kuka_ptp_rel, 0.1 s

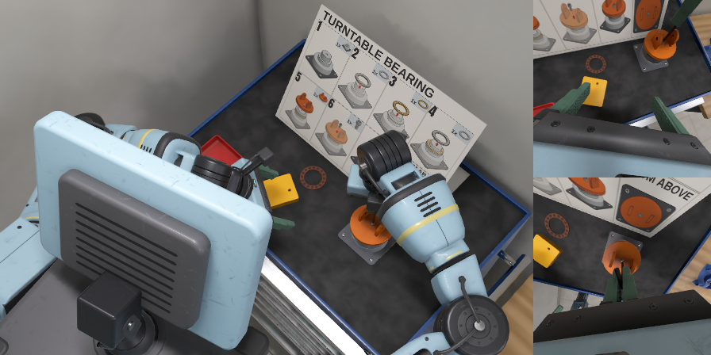R joints 102 33 -84 91 -89 98 40, 490 -167 139, 0 -2 -100, 32 -95 2, 5. L joints 78 29 -69 124 -126 83 45, 416 10 121, 44 -40 -80, -68 -74 0, 106. Torso joints 510. Base. Camera -36 -322 1332, 35 28 -89, 53 -85 -6

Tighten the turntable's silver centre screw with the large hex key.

R: PTP_REL {A1 -0.28, A2 0.15, A3 0.38, A4 0.25, A5 -0.09, A6 -0.12, A7 -12.37}
R: GRIP(0.4)
